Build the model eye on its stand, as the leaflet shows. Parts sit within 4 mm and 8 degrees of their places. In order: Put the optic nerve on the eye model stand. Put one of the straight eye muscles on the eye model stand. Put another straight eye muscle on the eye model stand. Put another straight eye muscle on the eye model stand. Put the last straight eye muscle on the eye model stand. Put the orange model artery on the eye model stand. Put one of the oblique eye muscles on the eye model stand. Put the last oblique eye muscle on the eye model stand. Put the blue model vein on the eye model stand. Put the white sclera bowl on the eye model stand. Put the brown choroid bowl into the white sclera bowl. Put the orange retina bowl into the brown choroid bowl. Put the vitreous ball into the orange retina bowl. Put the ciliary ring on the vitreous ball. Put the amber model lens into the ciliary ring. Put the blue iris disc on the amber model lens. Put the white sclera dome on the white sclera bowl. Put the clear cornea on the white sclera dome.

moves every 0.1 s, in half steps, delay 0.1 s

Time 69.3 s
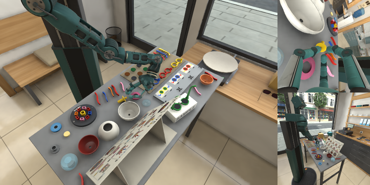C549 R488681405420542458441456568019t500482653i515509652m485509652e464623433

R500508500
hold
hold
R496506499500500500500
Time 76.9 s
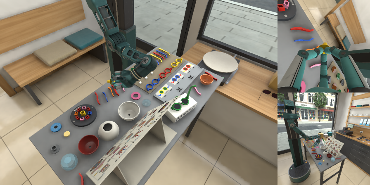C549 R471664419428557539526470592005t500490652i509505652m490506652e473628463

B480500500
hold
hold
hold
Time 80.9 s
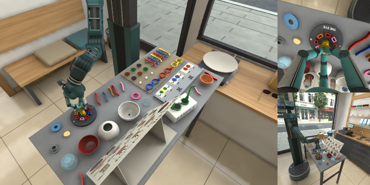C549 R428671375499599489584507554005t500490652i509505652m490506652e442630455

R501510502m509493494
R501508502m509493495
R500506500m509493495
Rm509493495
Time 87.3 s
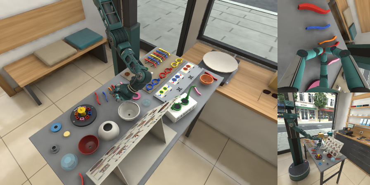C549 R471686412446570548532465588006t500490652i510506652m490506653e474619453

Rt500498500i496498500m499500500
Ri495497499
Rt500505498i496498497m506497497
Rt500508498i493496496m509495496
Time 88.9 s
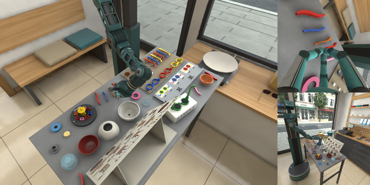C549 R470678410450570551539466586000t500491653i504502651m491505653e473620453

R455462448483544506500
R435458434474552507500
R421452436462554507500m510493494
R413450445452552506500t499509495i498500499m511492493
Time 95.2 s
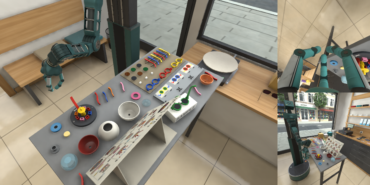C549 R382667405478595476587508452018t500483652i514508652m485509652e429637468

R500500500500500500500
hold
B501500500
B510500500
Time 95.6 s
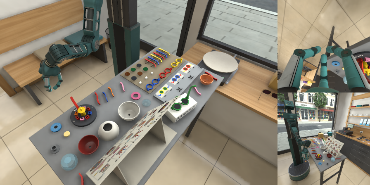C549 R382667404478595476587508452018t500483652i514508652m485509652e428637468

B524500500
B539500500
B547500500
B546500500
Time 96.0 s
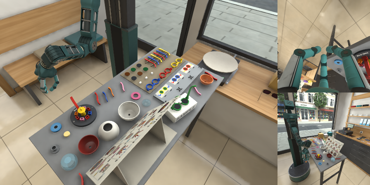C549 R373667393478594476587508452018t500483652i514508652m485509652e419637457

B537500500
B522500500
B508500502
B505500510
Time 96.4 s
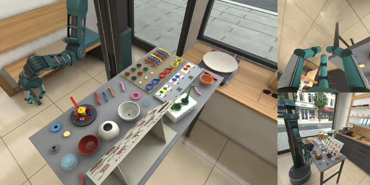C549 R365667384478595477587508452018t500483652i514508652m485509652e413637448

B512500522
B522501535
R496508489 B530501546
B536502555
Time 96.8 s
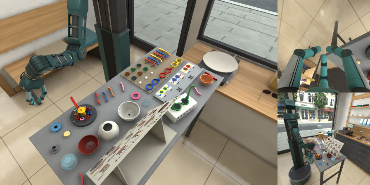C549 R372666375480594474591508458018t500483652i514508652m485509652e413637440

B541502563
B545503569
B548503574
R501502497 B550504577
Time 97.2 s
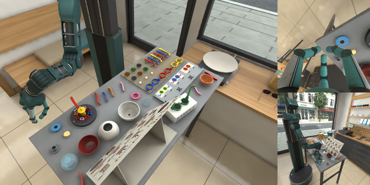C549 R388667349485595471597508477018t500483652i514508652m485509652e416637420

B551504578
B550504577
B548503573
B546503569
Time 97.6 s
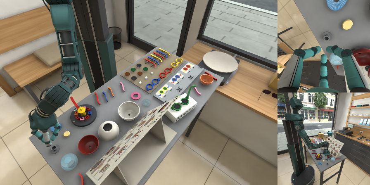C549 R417667320493595468600508503018t500483652i514508652m485509652e424637399

B542503564
B537502557
B531502547
R498498502 B524502537
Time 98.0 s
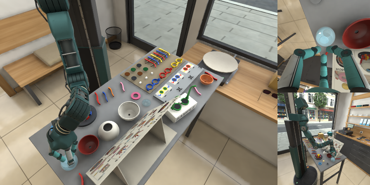C549 R438667307498595468598508518018t500483652i514508652m485509652e434637385

B517501526
B509501513
R497496504
hold
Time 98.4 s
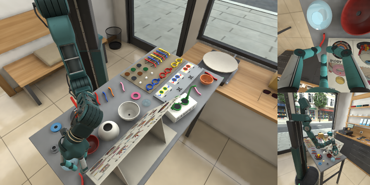C549 R447667302500595468597508525018t500483652i514508652m485509652e437637381

R498498502
hold
R500502498
hold
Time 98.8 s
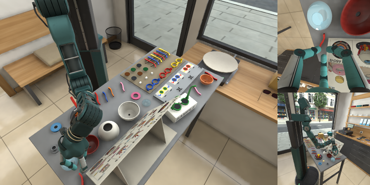C549 R447667302500595468597508525018t500483652i514508652m485509652e437637381

hold
hold
R485500495512510503500
R470504485527518506500
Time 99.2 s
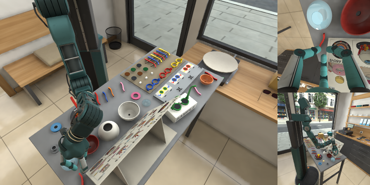C549 R446667302499596471597508523018t500483652i514508652m485509652e437636379

R463512480538520512500
R467522481542514513500
R497536475532490503500
R527548469517470487500
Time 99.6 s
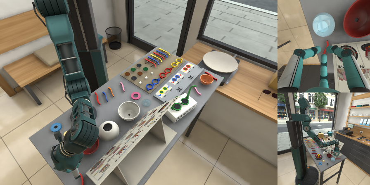C549 R440672298491600497598509519018t500483652i514508652m485509652e439626364

R536550477507470485500
R529540488501480488500
R518524494
hold
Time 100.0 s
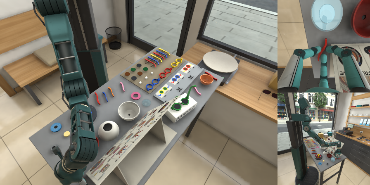C549 R446680295500600500594500534018t500483652i514508652m485509652e440625362

hold
hold
R500508502
R500516502
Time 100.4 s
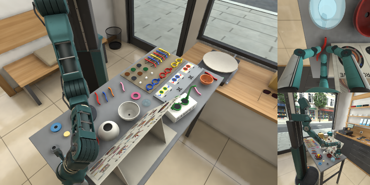C549 R446681295500600500594500534018t500483652i514508652m485509652e440625363

R500520502
R500520500
R500518500
R500514500
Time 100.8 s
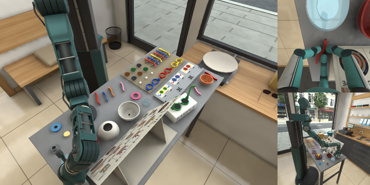C549 R446686295500600500594500534017t500483652i514508652m485509652e440625363

R500510500i501501500
R500506500
R500504500
hold
hold
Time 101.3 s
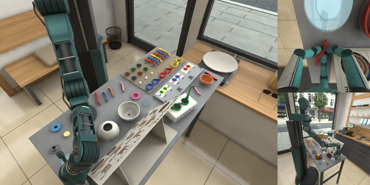C549 R446686295500600500594500534018t500483652i515508652m485509652e440625363

Rt500504500i497498500m504498500
hold
Rt500504500i496498500m504498500
Rt500499500i496498500m504498500
Rt500501499i499499499m502499499
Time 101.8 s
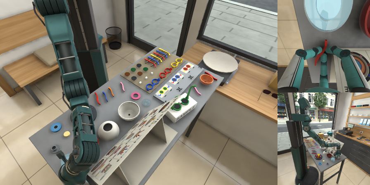C549 R446686295500600499594500534011t500485653i512507653m488507653e440625363

Rt500505498i496497497m505497497
Rt500509496i493496495m508495495
Rt500510496i492495495m509495495
R502498500t500509496
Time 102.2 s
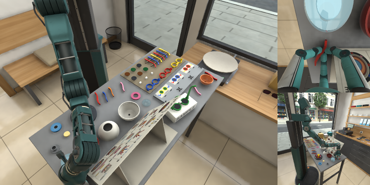C549 R446687295500600499594500534007t500486652i509505650m491505651e440625363

R502490500i494496497m507495496
R500476500i495496497m507495496
R500466500i495496497m506495496
R500470502i495496497m506495496
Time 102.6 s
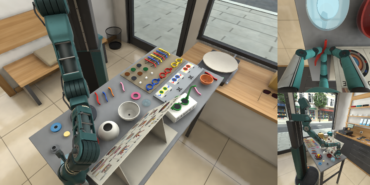C549 R447681295500600500594500534007t500486652i509505650m491505651e440625363

Ri495496498m506495496
Ri496496498m506495496
R500500500i496495497m506494496
Ri496495497m506494496
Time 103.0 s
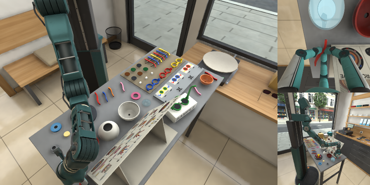C549 R446680295500600500594500534007t500486652i509505651m491505651e440625363

R497492495502506498500i496495497m505494496
R494482490504520499500i496495497m505494496
R489468485507536495500i496495497m505494496
R486458479508548493500i497495497m505494496
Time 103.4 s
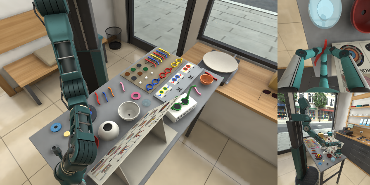C549 R445676293503600503599497516006t500486652i509505651m491505651e440620358

R488452473508556490500i497495498m505493497
R488454471506560483500i497495498m504493497
R492464470502558480500i497495498m504493497
R498476473500550480500t500510495i497494497m504493496
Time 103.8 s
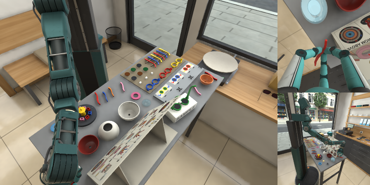C549 R443668287514599503597487478007t500486652i509505651m491505651e436606346

R503484476500542484500i497494497m504493496
R504490482499532487500i497494497m504493496
R505494487498522491500i498494498m504493497
Ri498495498m503493497
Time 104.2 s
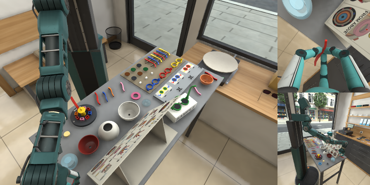C549 R444665283525597497586477454005t500486652i508505650m492505650e433600341

Ri499495499m502494498
Ri499495499m502494498
Ri500495499m502493498
Ri500495499m502493498 B498500500
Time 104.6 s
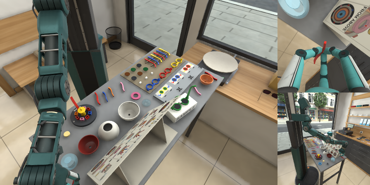C549 R444665283525597497586477454005t500486652i508505650m492505650e433600341

Ri500495499m501493498 B491500500
Ri500495499m501493498 B481500501
Ri500495499m501493498 B470500506
Ri500495499m501493498 B460499512
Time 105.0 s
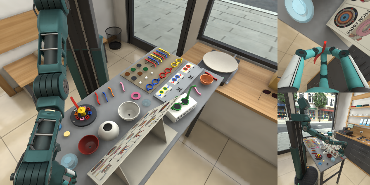C549 R440666291525597497585477452005t500486652i508505650m492505650e430600348

Rt500511495i500495499m501493498 B452498513
Ri500495499m501493498 B445498512
Ri500495499m501494498 B439498509
Ri500494499m501494498 B434497508
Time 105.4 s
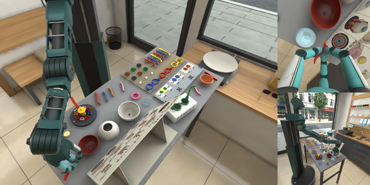C549 R441665316525597497585477453005t500486652i508505650m492505650e430600371

Ri500494498m501494498 B432497507
Ri500494498m501494498 B432497503
Ri500495499m501494498 B433497500
Ri501495499m501494498 B437498500
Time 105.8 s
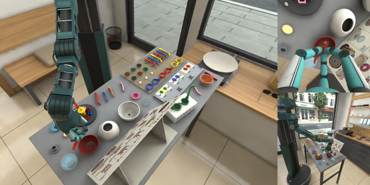C549 R440665342525597497586477455005t500486652i508505650m492505650e429600400

Ri500495499m501494498 B441498498
Ri500494499m501494498 B447498497
Ri500494499m501494498 B455498497
Ri500494499m501494498 B465498496
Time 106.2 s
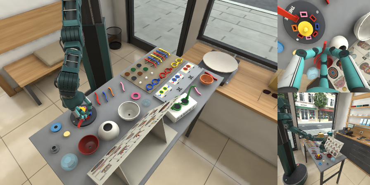C549 R439665366525597497586476455005t500486652i508505650m492505650e427600424

Ri500494498m501494498 B474498496
Ri500494498m501494498 B485498495
Ri500495499m501494498
Ri501495499m501494498
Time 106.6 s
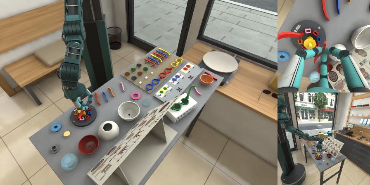C549 R436665373525597496586477454005t500486652i508505650m492505650e425600431

Ri500495499m501494498
Ri500494499m501494498
Ri500494499m501494498
Ri500494499m501494498
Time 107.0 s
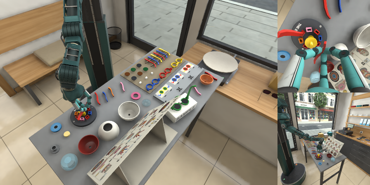C549 R437665372525597497586477454005t500486652i508505650m492505650e425600431

Ri500494499m501494499
Ri500494499m501494499
Ri500494498m501494498
Ri500494498m501494498
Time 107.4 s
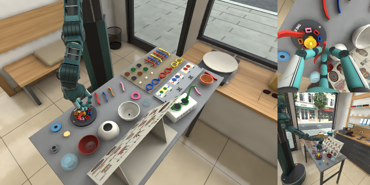C549 R437665372525597497586477454005t500486652i508505650m492505651e426600431

R502500498498504500500i500494499m501494498 B500500500
R506506491494518501500i500495499m501494498
R510512484488536499500i500495499m501494498
R515514477482552498500i500494498m501494498
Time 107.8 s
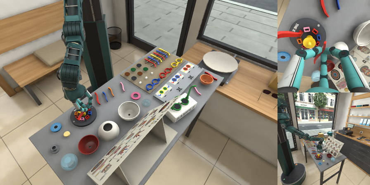C549 R438667369523596486576473441005t500486652i508505650m492505650e426600431

R516514475482564500500i500494498m501494498
R517510477482570500500i500495499m501494498
R518506481482574498500i500495499m501494498
R518502485482574498500i500495499m501494498
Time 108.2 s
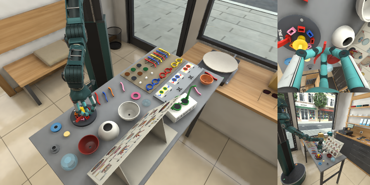C549 R441669365513593466543464417005t500486652i508505650m492505650e427605434

R517500489482574498500i500494499m501494498
R516500491483576494500i500494499m501494498
R516500493485576493500i500494499m501494499
R513498497486574491500i500494499m501494499
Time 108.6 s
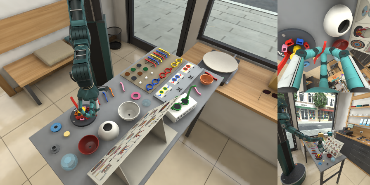C549 R445668362490588453486452413005t500486652i508505650m492505651e430609437

R510498500486574491500i500494498m501494498
R510498502486574487500i500494499m501494498
R509498506489574485500i500494499m501494498
R508502512492574482500i500495499m501494498
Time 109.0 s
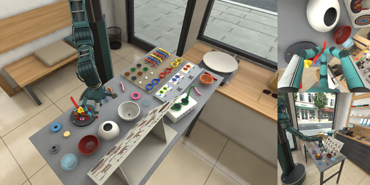C549 R446668363474585455444449435005t500486652i508505651m492505651e432613440

R507506514492574480500i500494498m501494498
R506510518493574478500i500494498m501494498
R508512520495572474500i500494498m501494498
R511516523498572471500i500495499m501494498
